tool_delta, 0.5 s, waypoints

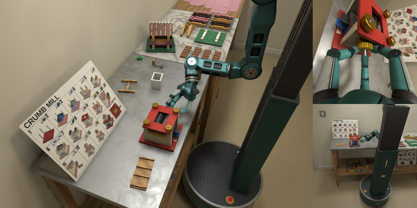R 65 762 759, -66 48 -58, -74 -29 60, 19, tips 0 -25 151, 23 13 152, -2 1 142. Base. Camera 1700, 0 69 72, 100 0 0

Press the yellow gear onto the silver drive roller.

R502499500500500500485t499522490i473482483m509495492 B500500499
